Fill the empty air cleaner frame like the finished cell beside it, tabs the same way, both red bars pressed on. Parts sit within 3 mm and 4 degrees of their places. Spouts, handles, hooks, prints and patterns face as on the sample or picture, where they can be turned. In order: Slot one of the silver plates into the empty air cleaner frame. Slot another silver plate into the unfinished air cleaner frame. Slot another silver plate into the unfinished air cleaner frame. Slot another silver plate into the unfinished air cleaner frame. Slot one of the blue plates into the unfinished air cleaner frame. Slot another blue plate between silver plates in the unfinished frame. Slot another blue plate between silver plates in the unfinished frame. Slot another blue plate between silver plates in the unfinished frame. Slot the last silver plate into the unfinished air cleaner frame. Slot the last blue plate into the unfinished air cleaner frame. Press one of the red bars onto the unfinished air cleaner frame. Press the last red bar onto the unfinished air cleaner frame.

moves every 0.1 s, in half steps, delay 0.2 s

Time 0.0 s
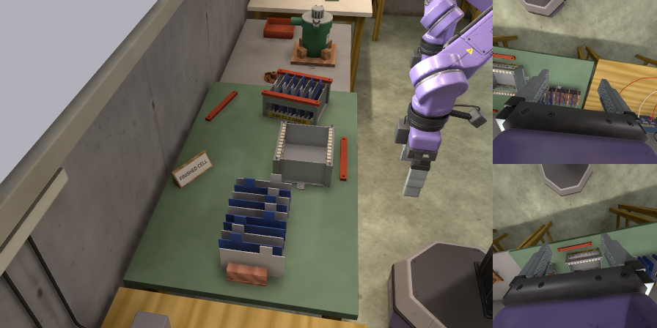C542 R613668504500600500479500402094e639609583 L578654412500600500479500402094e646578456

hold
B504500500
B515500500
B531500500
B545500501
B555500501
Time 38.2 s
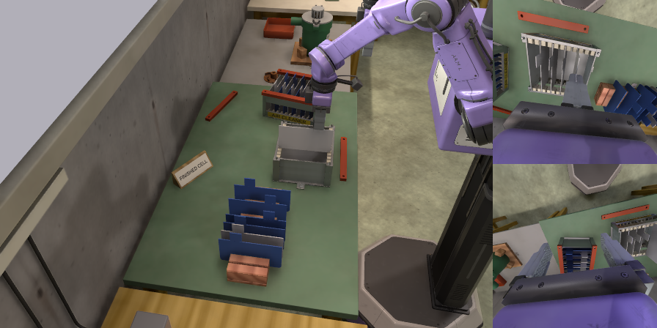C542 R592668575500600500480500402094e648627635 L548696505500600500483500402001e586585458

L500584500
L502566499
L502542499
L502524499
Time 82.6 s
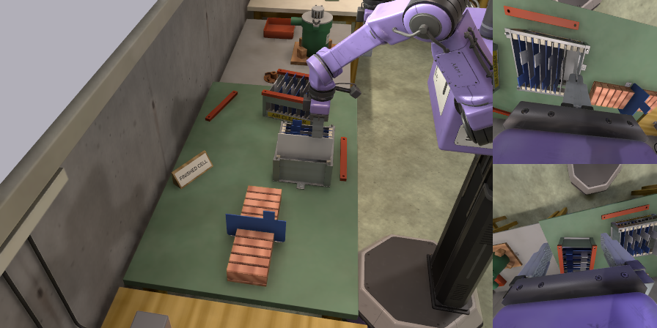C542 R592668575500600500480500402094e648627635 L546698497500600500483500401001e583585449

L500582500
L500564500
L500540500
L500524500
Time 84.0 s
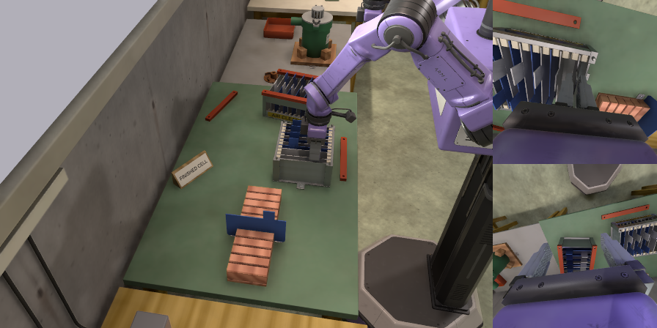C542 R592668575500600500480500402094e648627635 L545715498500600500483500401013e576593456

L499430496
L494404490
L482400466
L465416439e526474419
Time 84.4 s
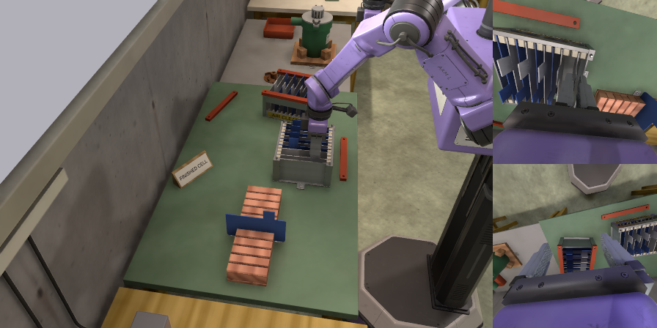C542 R591668575500600500480500402094e648627635 L545706497500600500483500401013e579589452

L449448408e510492412
L437476390e498506413
L431494379e493516417
L430500377e492520421
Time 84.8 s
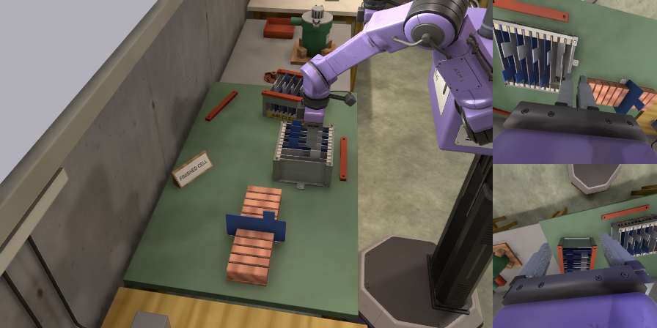C542 R592668575500600500480500402094e649627635 L538695485500600501483501401013e582586438

L431500375e492524426
L431500375e494528429
L431502375e495530433
L429502375e493534438
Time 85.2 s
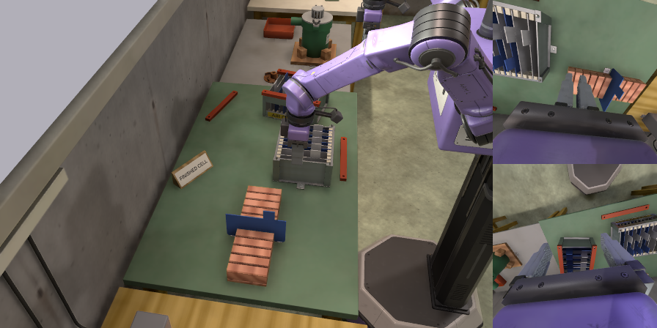C542 R591668575500600500480500402094e649627635 L528695468500600501483501401013e581588429

L429506375e491538444
L434514382e486542449
L447540405
L462562431
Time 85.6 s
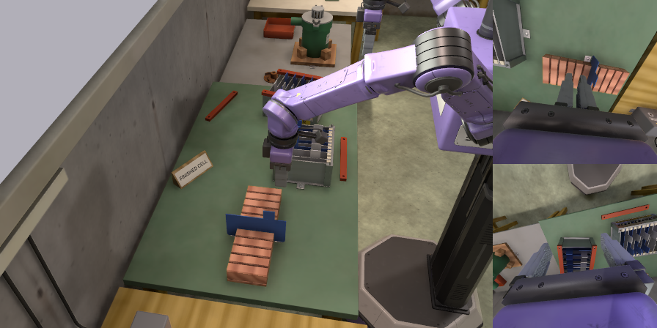C542 R591668575500600500480500402094e649627635 L515696446500600501483501401013e580596416

L479574463
L490572485
L497560497
L500548500
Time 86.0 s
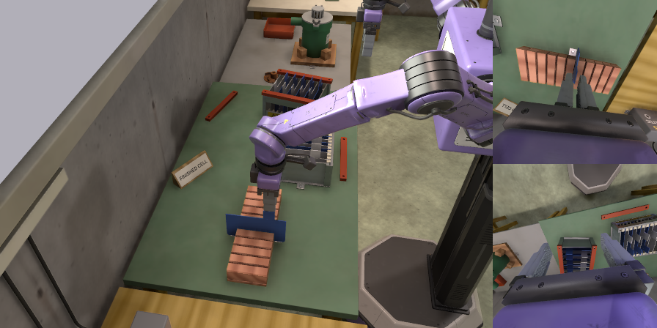C542 R591668575500600500480500402094e648627635 L510706437500600501483501401013e575603413

L500532500
L500520500
L500510500
hold
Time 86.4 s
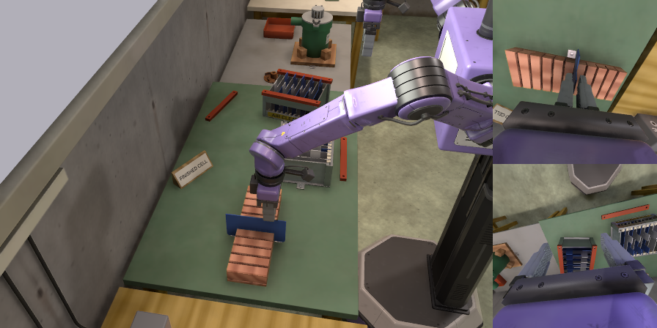C542 R591668575500600500480500402094e648627635 L510712437500600500483500401013e572605414

hold
hold
hold
L500500500500500500487
hold
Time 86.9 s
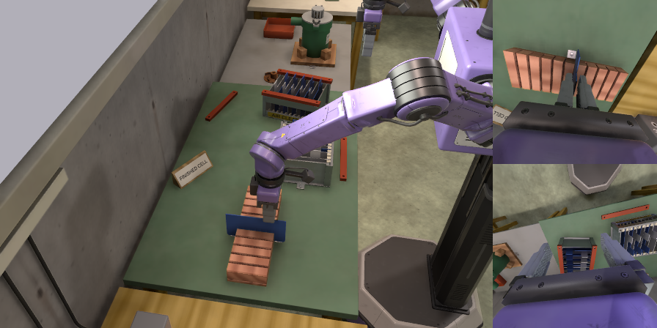C542 R592668575500600500480500402094e648627635 L510713437500600500483500401013e572606414

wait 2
L500490500
L500472500
L500440500e523476489
L500404500e537460485
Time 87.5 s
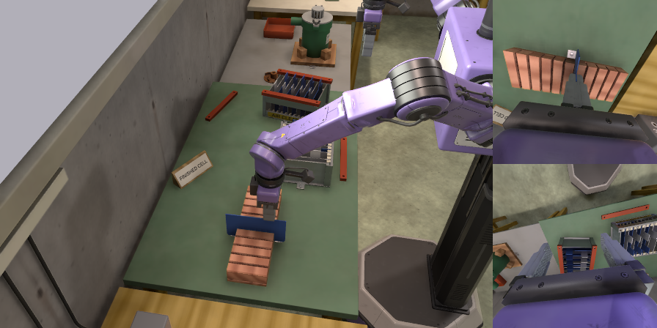C542 R591668575500600500480500402094e648627635 L510713437500600500483500401001e573605414

L501374504e547450488
L504358509e552444495
L509366529500518500500e545452499
L517388558500550500500e533466502
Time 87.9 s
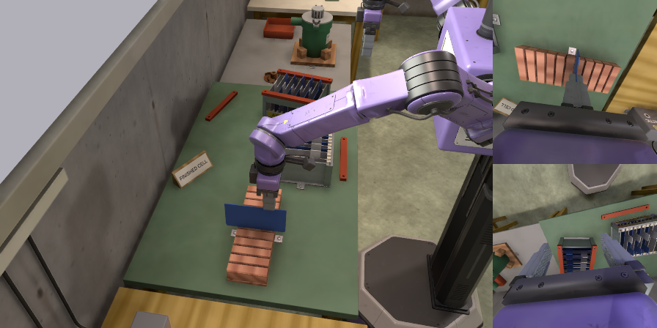C542 R591668575500600500480500402094e648627635 L510698437500600500483500401001e579598412

L524422583500586500500e516484502
L528456597500614500500e500502500
L528480599500628500500e486516497
L528494597500636500500e478524498
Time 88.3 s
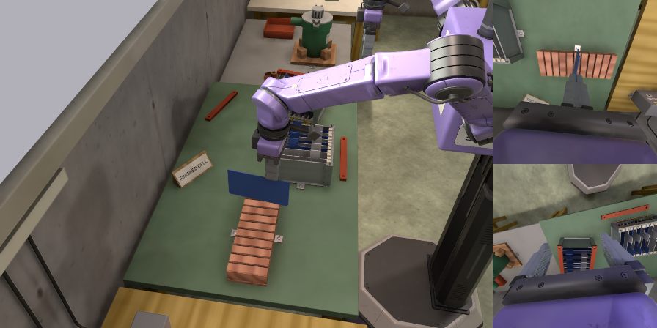C542 R592668575500600500480500402094e648627635 L513680446500600500455500410001e583594413

L525498591500638500500e472528500
L525500589500640500500e469528504
L524500587500640500500e468530506
L524500587501640502500
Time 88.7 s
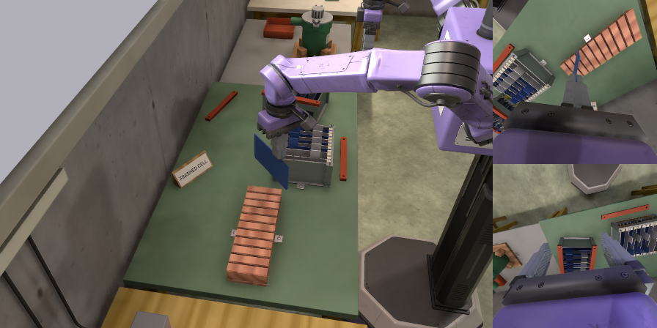C542 R591668575500600500480500402094e648627635 L517679462500600500406500465001e579598413

L523500585501640502500
L523500585502640499500
L524500587502638499500e464532527
L525498591500638500500e463534532
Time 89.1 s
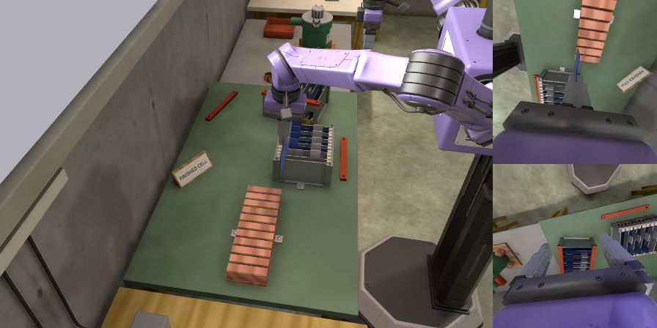C542 R591668575500600500480500402094e648627635 L521679476500600500409500542001e574602415

L527500595503638501500
L529504600503640501500
L528520597502624499500
L525544585500594500500
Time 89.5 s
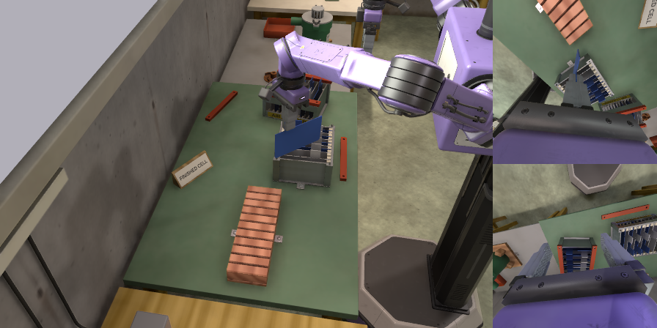C542 R591668575500600500480500402094e648627635 L525679490500600500464500593001e568607421

L518560562500558500500
L510562537e477536524
L504548516
L501532504
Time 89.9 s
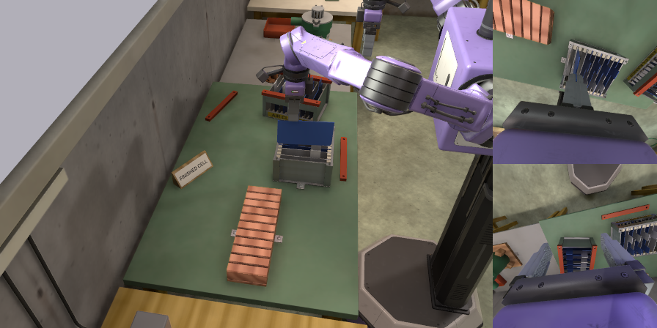C542 R591668575500600500480500402094e648627635 L529686503500600499515501599001e563613429

L502516499
L502508499
hold
hold
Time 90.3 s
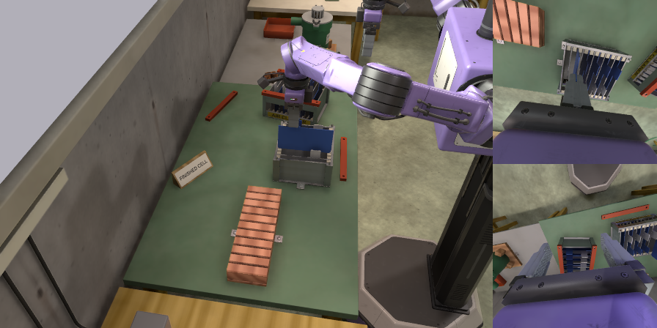C542 R591668575500600500480500402094e648627635 L529691504500600500517500599001e562615430

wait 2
L500512500
L500528500
L500550500
L500568500
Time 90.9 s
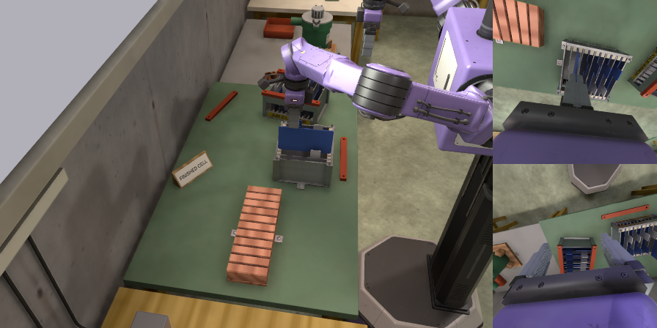C542 R592668575500600500480500402094e648627635 L530692504500600500517500599001e561616430

L502586499
L500594500e483548507
L500584500
L500566500
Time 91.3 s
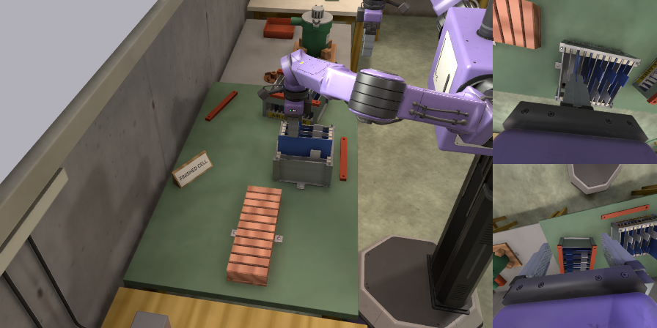C542 R591668575500600500480500402094e648627635 L529703504500600500517500599001e559621432

L500542500
L502524499
hold
hold
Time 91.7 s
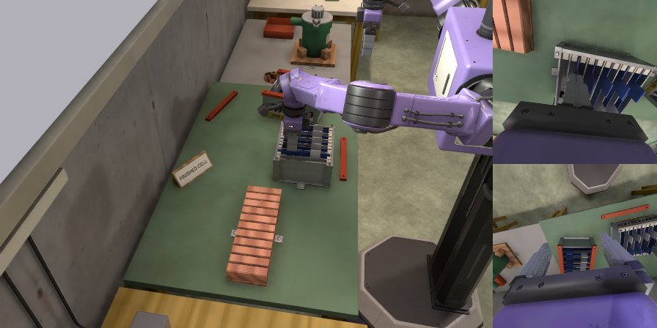C542 R591668575500600500480500402094e648627635 L529714504500600500517500599001e558626433

hold
L500502500500500500526
hold
hold
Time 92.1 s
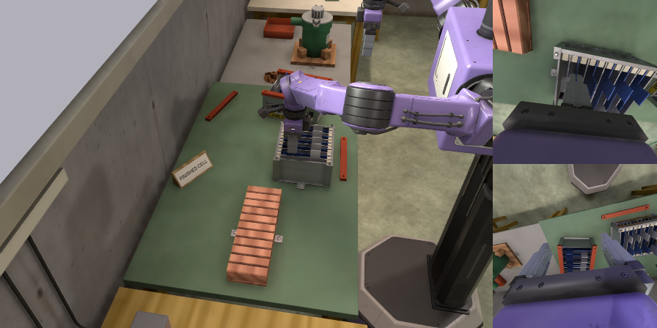C542 R592668575500600500480500402094e648627635 L530715504500600500517500599006e558626433

hold
L500496500
L500480500
L504460500500498500500
L523438508500484500500
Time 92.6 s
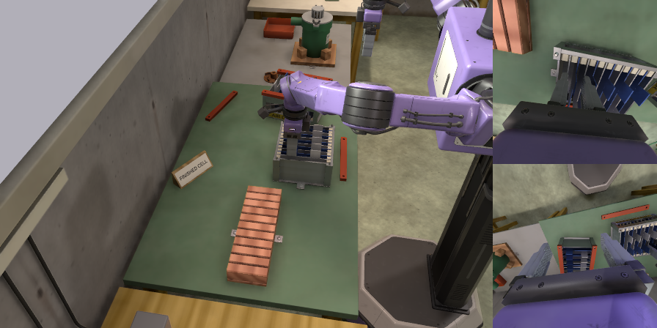C542 R591668575500600500480500402094e648627635 L529715504500600500517500599027e558626433

L546426518500464500500
L576440530500430500500e520434513
L599464538500396500500e523428532
L611488540500374500500e527426547
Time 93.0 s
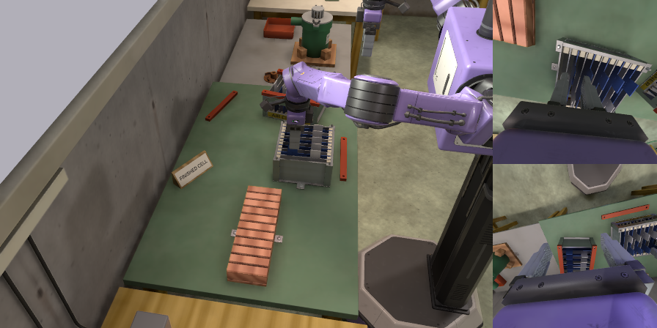C542 R591668575500600500480500402094e648627635 L533705506500600500506500600027e560618433

L611498542499362498500e533422562
L611502542499358498500e542420574
L611506542501360497500e548422584
L611528542500374500500e549436597
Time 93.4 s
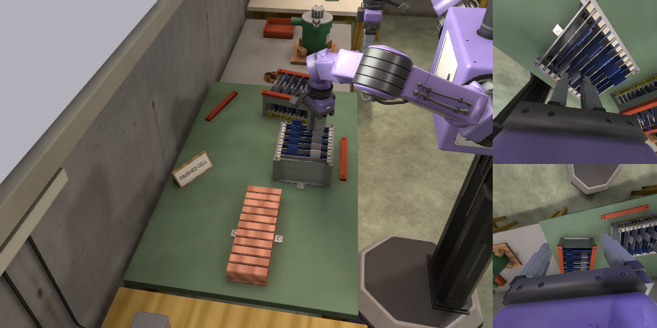C542 R591668575500600500480500402094e648627635 L551702513499600500442499582027e565606442

L605554538500392500500
L580582528499428498500
L552598518
L524590507
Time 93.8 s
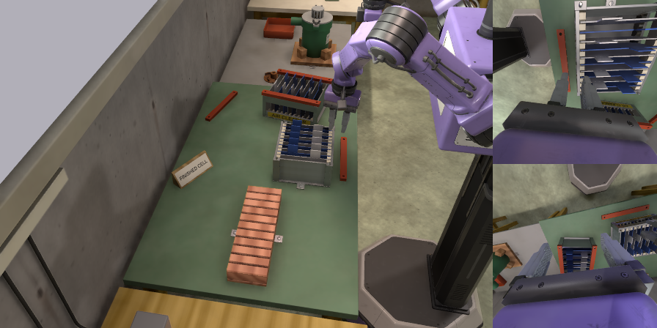C542 R592668575500600500480500402094e648627635 L568708519499600500404499527027e573597458

L510570503502496499500
L503544501
L500524500
L502512499
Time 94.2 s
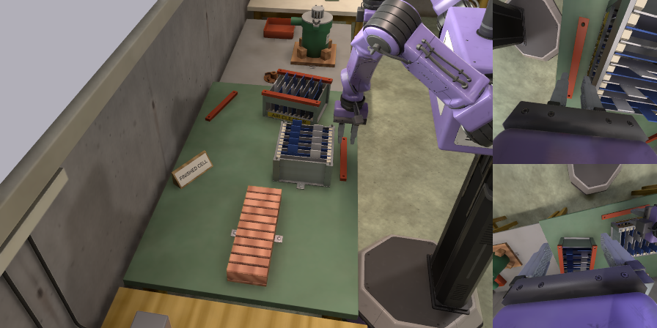C542 R591668575500600500480500402094e648627635 L573721521500600500401500516027e572602467

L500504500
hold
hold
hold
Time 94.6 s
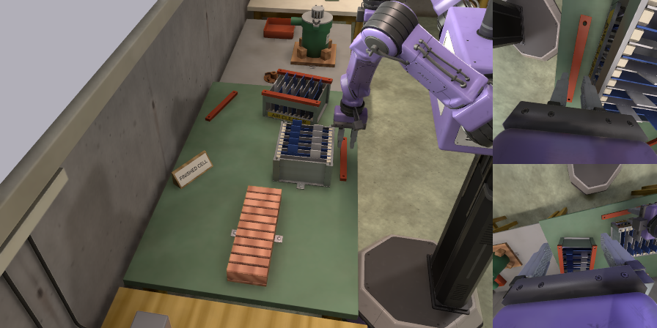C542 R591668575500600500480500402094e648627635 L573723521500600500401500516027e572603468

L506512500500500500532
L514528497
L520552496e498524533
L516564496e499534541
L516564496
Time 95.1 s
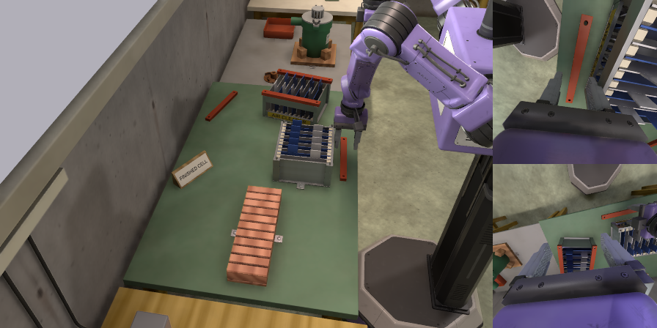C542 R592668575500600500480500402094e648627635 L575725521500600500401500516058e572604469

L510550498
L506532498
L502518499
L501510497
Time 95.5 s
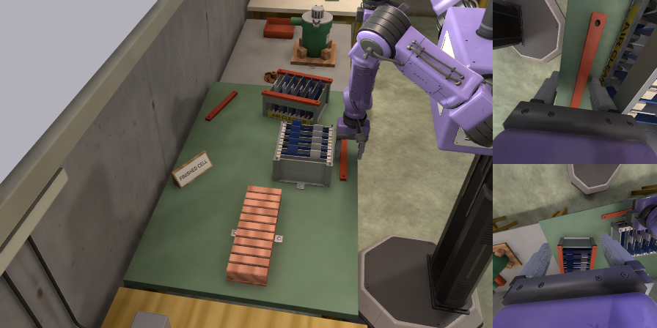C542 R591668575500600500480500402094e648627635 L577735520500600500401500516059e572609476

hold
L500502500
hold
hold
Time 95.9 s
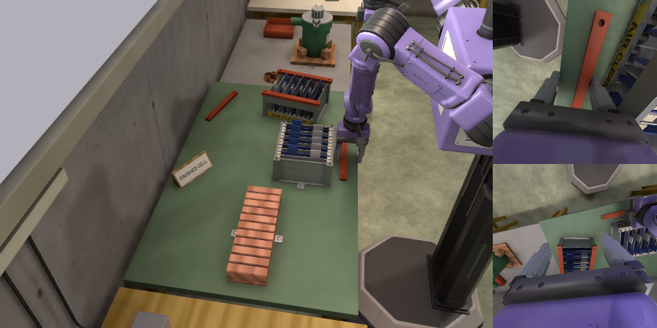C542 R591668575500600500480500402094e648627635 L577737520500600500401500516059e572610477

L500500500500500500460
L500500500500500500460
L500500500500500500460
L500500500500500500471
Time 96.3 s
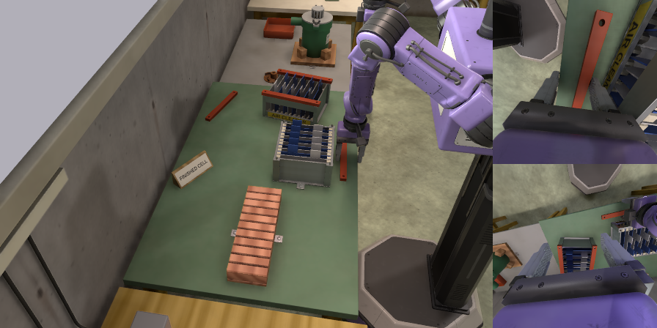C542 R592668575500600500480500402094e648627635 L577737520500600500401500516044e572610477

hold
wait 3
L500492500
L500478500
L500450500
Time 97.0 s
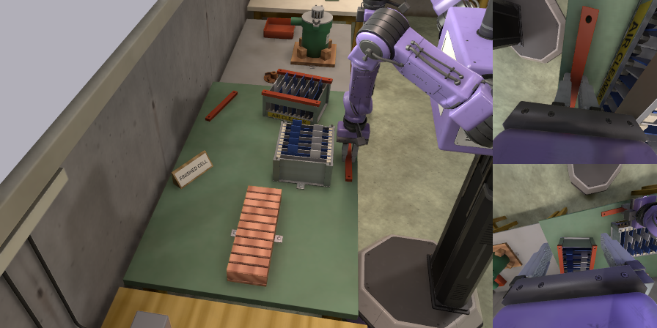C542 R592668575500600500480500402094e648627635 L577737520500600500401500516018e572610477

L500418500
L499392498
L499374498e512434422
L489370494e510442412
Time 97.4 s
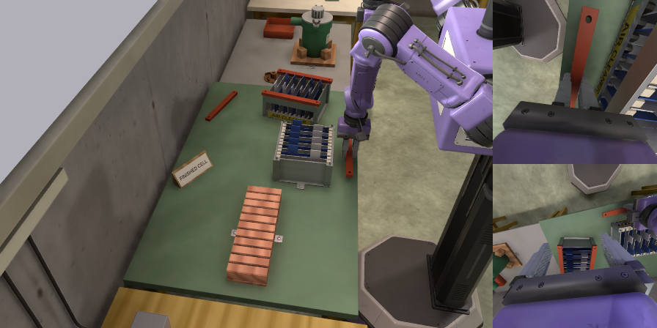C542 R591668575500600500480500402094e648627635 L577729520500600500401500516018e573603471

L471374488
L445396476499502498500
L418426466
L412470464500502500500
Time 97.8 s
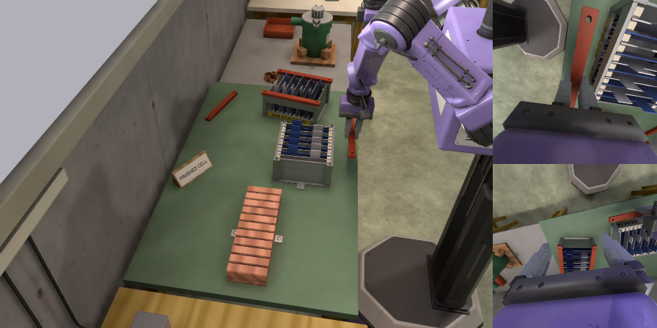C542 R592668575500600500480500402094e648627635 L575711519499600500401499516018e575596460

L425514467
L453542478
L477546490
L490538497
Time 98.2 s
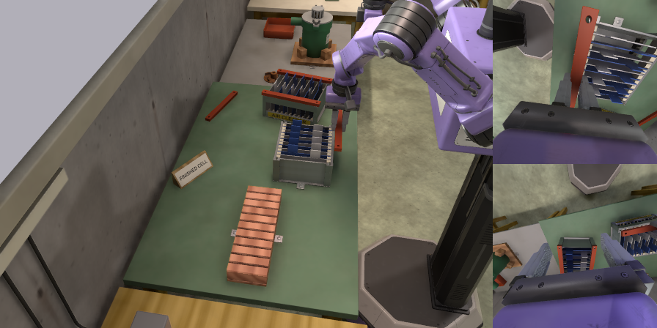C542 R591668575500600500480500402094e648627635 L562704514500600500401500517018e572597449

L497524499
L499514498
hold
hold
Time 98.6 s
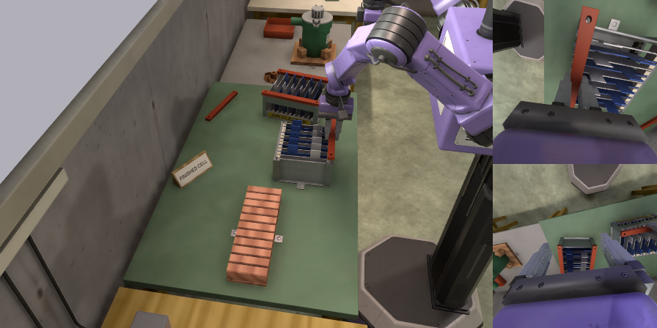C542 R592668575500600500480500402094e648627635 L560710513500600500401500517018e570599451

hold
hold
hold
L501508502500502500500e494510500
L501516502
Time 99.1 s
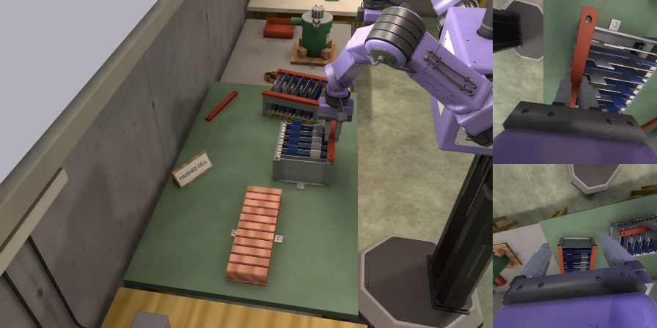C542 R592668575500600500480500402094e648627635 L560710513500600500401500517018e570599451

L501524502
L502524499
L500520500
L499514498
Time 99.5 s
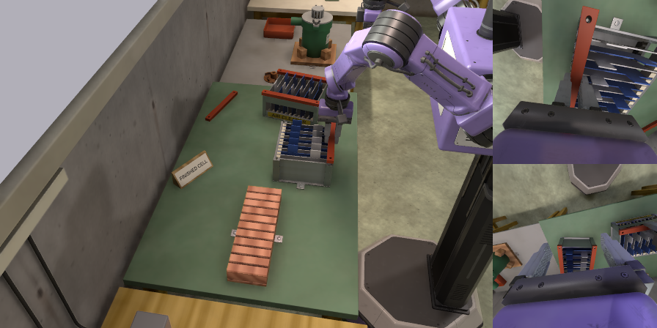C542 R591668575500600500480500402094e648627635 L560713513500600500402500518018e569601452

hold
L500504500
hold
hold
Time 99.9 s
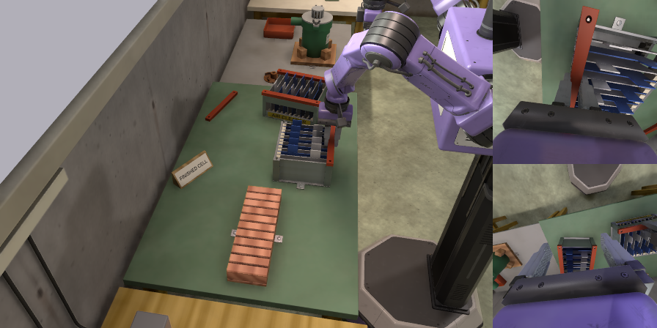C542 R592668575500600500480500402094e648627635 L560715513500600500402500518018e568602453

L500510500
L500520500
L500524500
L500526500
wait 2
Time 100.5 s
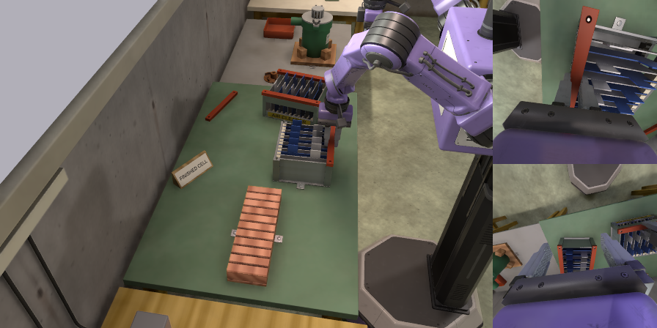C542 R592668575500600500480500402094e648627635 L560715513500600500402500518018e568602453

hold
L500516500
L500508500
L500502500
L500496500
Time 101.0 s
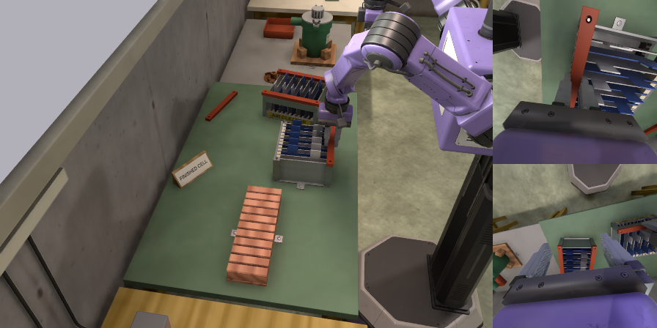C542 R592668575500600500480500402094e648627635 L560715513500600500402500518018e568602453

hold
hold
hold
L500494500500500500510
L500494500500500500509
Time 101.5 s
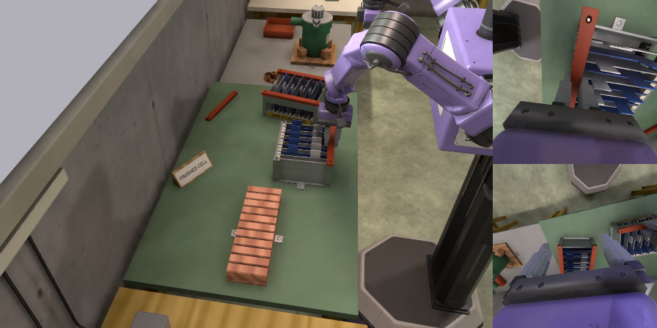C542 R591668575500600500480500402094e648627635 L560715513500600500402500518018e569602453

L500496500
hold
L500498500
L500484500
L500460500
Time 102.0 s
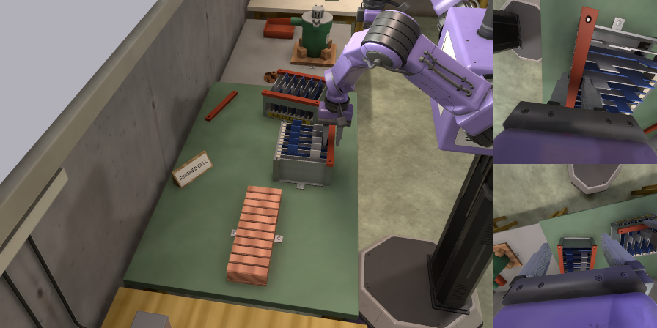C542 R592668575500600500480500402094e648627635 L560715513500600500402500518027e569601453

L500424500e518468463
L499394492e528458446
L496394463e532458423
L493414428e534464402
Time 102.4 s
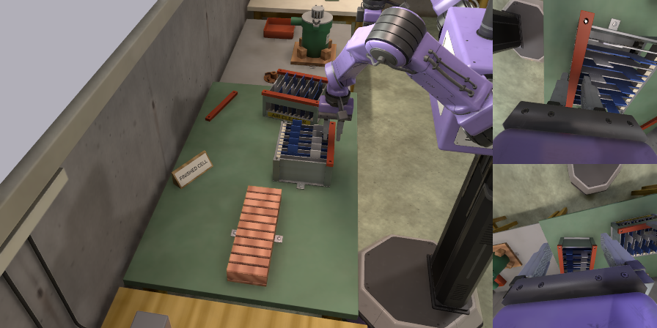C542 R591668575500600500480500402094e648627635 L560705513500600500402500517027e571597448

L487448391e533478383
L483474369e533492373
L483492365e532504375
L485500375e535512387
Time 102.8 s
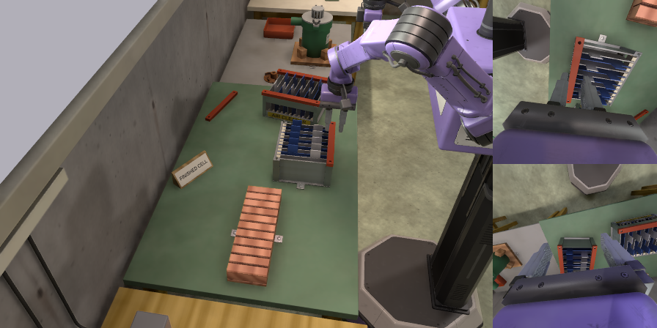C542 R592668575500600500480500402094e649627635 L558693499499600501402499517027e577592431

L491502400e530512413
L494502429e525512438
L496502457e515508462
L498502473
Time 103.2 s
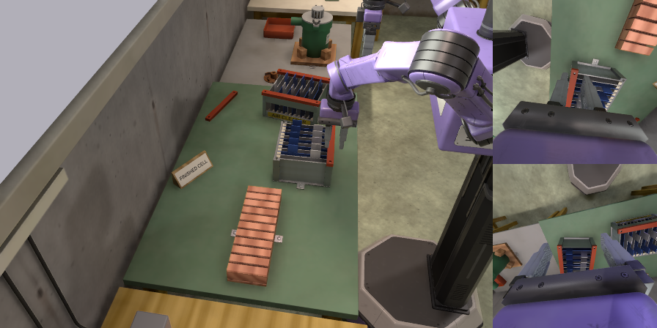C542 R592668575500600500480500402094e648627635 L555693482500600501402500518027e582594415

hold
hold
hold
hold
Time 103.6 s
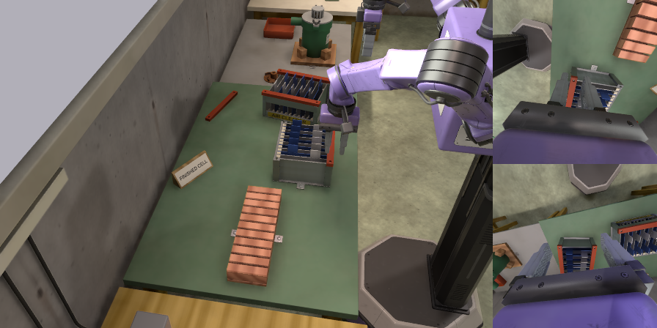C542 R591668575500600500480500402094e648627635 L555693478500600500402500518027e583595412

hold
B502500504
B509500516
B518501534
L495502498 B527501552
R490502496 B533502563
